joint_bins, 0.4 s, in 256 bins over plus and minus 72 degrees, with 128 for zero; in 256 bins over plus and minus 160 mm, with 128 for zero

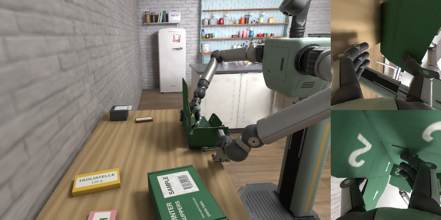R joints 84 55 -123 108 2 1 -48, 561 -99 50, 42 73 -54, -88 20 -42, 65, tips 0 -42 145, 23 40 146, 0 41 146, -23 41 146. L joints 87 68 -123 95 -17 53 -138, 475 235 75, -2 -90 -43, -1 -43 90, 79, tips 0 49 145, 23 -47 147, 0 -48 147, -23 -48 147. Torso joints 690. Base. Camera 734 1044 541, -3 -94 -34, -100 4 -3

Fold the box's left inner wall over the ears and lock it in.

128 128 128 128 128 128 128 131 128 128 128 128 129 128 128 128 128 128 128 128 127 129 129 129 129 127 129 160 128 128 127 128 129 128 128 128 128 128 128 128 128 128 128 128
